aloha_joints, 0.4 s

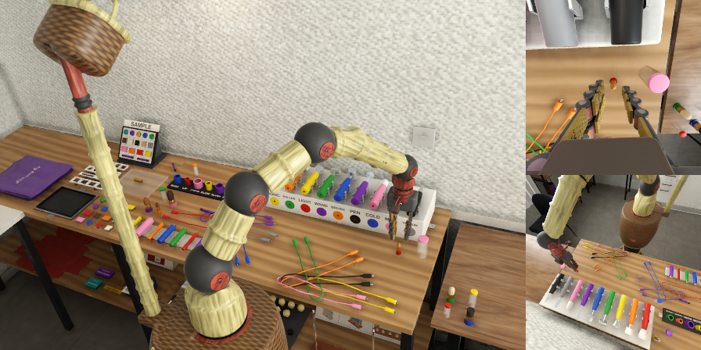R joints 29 40 25 65 1 50 -30, 653 -342 93, 0 1 -100, 2 -100 -1, 31. Torso joints 246. Base. Camera -702 -670 1319, 70 44 -57, 46 -88 -11
[0.507, 0.691, 0.439, 1.137, 0.009, 0.875, -0.532, 0.23, 0.246, 0.000, 0.000, 0.000]

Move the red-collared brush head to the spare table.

[0.509, 0.755, 0.467, 1.119, 0.010, 0.799, -0.536, 0.23, 0.246, 0.000, 0.000, 0.000]
